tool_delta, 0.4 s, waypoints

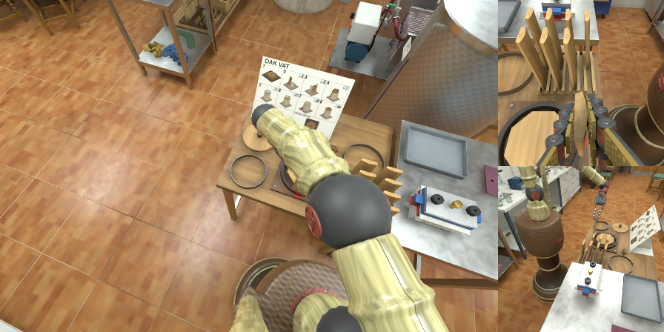R 225 743 343, 64 71 -29, -34 -8 -94, 14. Base. Camera 1764, 0 90 44, 100 0 0

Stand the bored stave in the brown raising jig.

R500497504500500500487 B501500500
